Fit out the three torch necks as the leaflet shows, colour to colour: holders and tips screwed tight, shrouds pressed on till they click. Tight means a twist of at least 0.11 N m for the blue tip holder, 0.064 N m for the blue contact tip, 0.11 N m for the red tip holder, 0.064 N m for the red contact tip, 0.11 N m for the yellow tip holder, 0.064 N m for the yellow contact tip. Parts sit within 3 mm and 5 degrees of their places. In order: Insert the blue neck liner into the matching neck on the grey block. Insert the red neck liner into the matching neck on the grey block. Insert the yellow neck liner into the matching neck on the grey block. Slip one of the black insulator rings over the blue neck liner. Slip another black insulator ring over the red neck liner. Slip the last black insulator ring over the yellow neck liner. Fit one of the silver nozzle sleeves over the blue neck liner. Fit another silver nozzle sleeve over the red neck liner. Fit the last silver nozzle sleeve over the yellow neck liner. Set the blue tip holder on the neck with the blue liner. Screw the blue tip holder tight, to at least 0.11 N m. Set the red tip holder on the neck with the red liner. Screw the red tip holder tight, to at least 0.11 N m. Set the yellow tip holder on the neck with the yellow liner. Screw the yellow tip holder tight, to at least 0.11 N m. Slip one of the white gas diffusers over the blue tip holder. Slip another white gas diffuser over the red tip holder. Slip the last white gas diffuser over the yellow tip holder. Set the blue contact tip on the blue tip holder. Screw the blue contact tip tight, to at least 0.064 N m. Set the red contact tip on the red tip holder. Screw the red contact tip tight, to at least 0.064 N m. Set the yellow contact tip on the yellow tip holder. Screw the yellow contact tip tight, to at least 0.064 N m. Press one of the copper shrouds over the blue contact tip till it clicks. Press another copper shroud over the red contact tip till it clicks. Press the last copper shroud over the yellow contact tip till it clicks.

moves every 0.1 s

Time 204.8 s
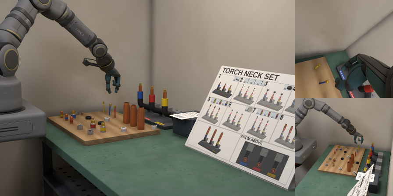C511 R462573661500600500558500581027t514513604i514569606m505537557e402483592

Rt500479501m500500505
Rt500489498
Rt499495498i500502499m500499502
Rt499502500i500499500
R500500499501503501500t499509501i500494502
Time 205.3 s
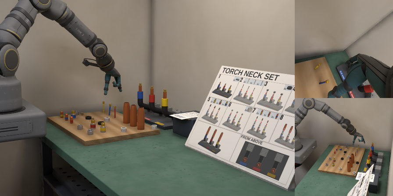C511 R462573661500600500558500581059t513491603i512588604m505537562e402483592

R498503498503508502500t500514501i500489501
R497507497504514503500t500513500i500484501
R496511496506518504500t500503501i500495501
R496513496506521504500t501500500i500501500
R497514496507522504500t500502500i500498500
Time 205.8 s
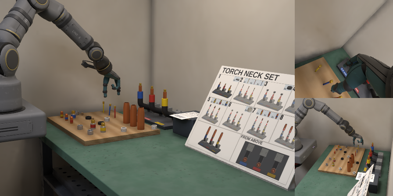C511 R460576661496600506573498568042t512503605i512577606m505537562e399484594

R497514497507522504500t500502499i500499499
R497515497507522504500t499503499i500498499
R497515497507522505500t500502500i500497500
R496516496506522505500t500504500i500496500
R496517496506522504500t501500500i500499500
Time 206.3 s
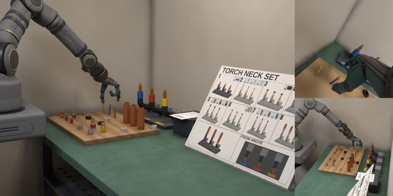C511 R459583660493598518591499541035t512507604i512573605m505537562e392488600

R496518497506521504500t500502500i500498500
R497519497505516503500t500499500i500499500
R498520498i500499500
R499515498
R500509499
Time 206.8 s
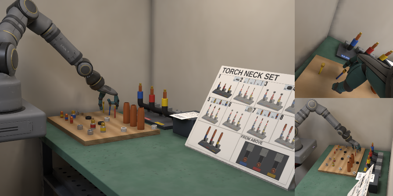C511 R457591659494597525598501521034t513507604i512571605m505537562e388494605

hold
hold
hold
R500504499
R500509499
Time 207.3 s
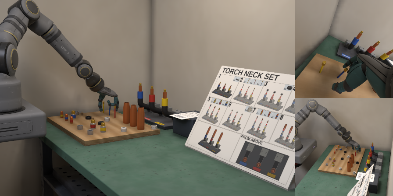C511 R457592659494597525598500522034t513507604i512571605m505537562e388494605

R501512499
R501511500
R501508500
R501506499
hold
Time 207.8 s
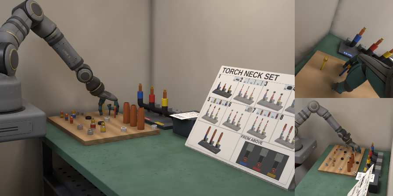C511 R457596659494597525598500521034t513507604i513571605m505537562e391496605

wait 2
Rt500503500i500497500
Rt500505500i500495500
hold
Rt500505500i500495500
R500502499t499505500i500495500
Ri500495500
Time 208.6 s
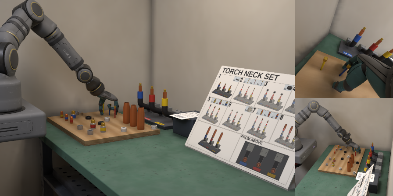C511 R457596659494597526598500521030t513510604i513568605m505537562e392495605

Rt499504500i500495500
Rt499505500i500495500
Ri500495500
Ri500495500
Rt499505500i500494500
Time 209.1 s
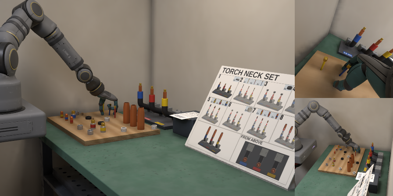C511 R457596659494596526598500521024t513513605i513563606m505537562e392495605

Ri500494500
Rt500505500i500494500
Rt500505500i500493500
Rt499506500i500493500
Rt499505500i500492500
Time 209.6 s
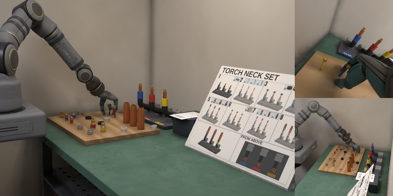C511 R458596659495596526598500521017t513518605i513558606m505537562e392495605

Rt500505500i501491499
Rt500506500i501490499
Rt500506500i501490499
Rt500505500i501493500
Rt500506499i501494499
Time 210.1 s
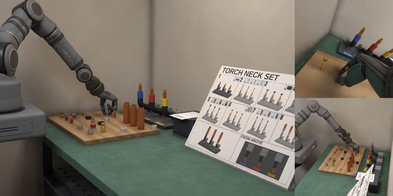C511 R457596659494597526598500522006t513523605i513547606m505537562e392495605

Rt500508499i500499499
Ri500499499
Rt500507500
Rt499506500
Rt499507500
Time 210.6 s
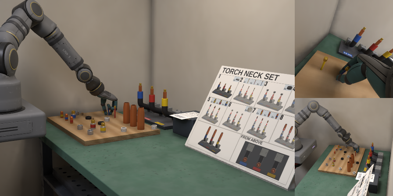C511 R457596659494596526598500522001t513529606i513547606m505537562e392495605

R502503500t499508499
R504503500t500507498i501495499
R505503500500500499500t500510496i501491497m500500498
Rt500512495i502488496m500500497
hold
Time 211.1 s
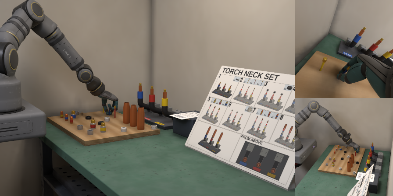C511 R458596659494597526598500522000t514532605i514544605m505537560e392496605

Rt500512496m500500497
Rm500500497
R501500500
Rm500500497
hold
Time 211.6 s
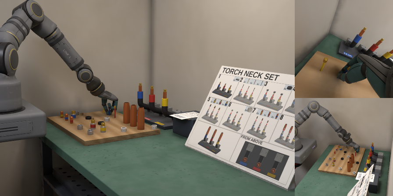C511 R458596660495597526598500522000t514533605i514543605m506537557e392496606

hold
Ri502492496m500500498
hold
R501500499t499510496m500500498
Rt499509496i500494498m500501498
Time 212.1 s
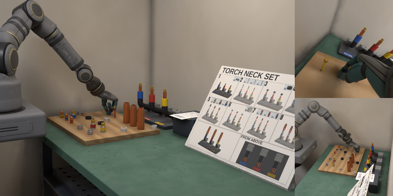C511 R458596660495597526598500522000t515535604i516541604m506537554e392496606

Rt499508496i500495498
R501499499
Rt499507496i501495497
R502500497t499500498i500502499m500499503
R503501497t499488500i499514502m500500504
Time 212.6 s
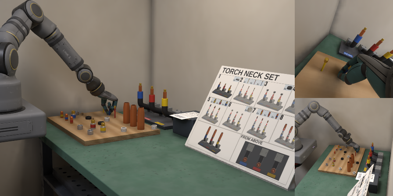C511 R458596660495597525598500522000t514535603i515542604m506538553e391496606

Rt498480501i498522503m500499508
Rt498481501i498520502m500501506
R501501499t499488500i498516500m500500505
Rt500496500i498511499m500500503
Rt500501500i498508499
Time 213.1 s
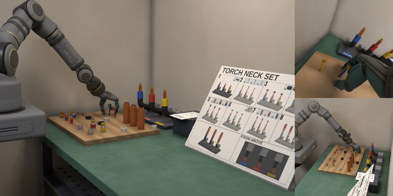C511 R458596659495597526598499521022t513515604i513562605m506537561e392496605

Rt500502501
Rt500505500i500497500
Rt500509499i501490499m500500498
Rt501513498i502486499m500500497
R500501499
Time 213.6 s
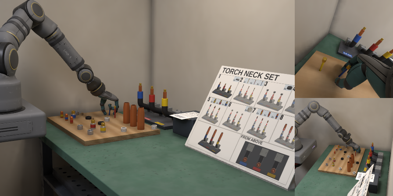C511 R458596659495597525598500521011t514523603i513556604m506537560e392496605

R499499499t500509499i501493499m500500497
R497497499t499493502i499506501m500500503
R498494499m500499503
R499492499
Rm500500501
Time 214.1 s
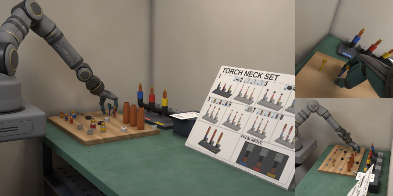C511 R457594659495597525598500522017t513519605i513560605m506536562e391495605

Rt500499500
hold
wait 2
R500493499
R500487499
R500484499
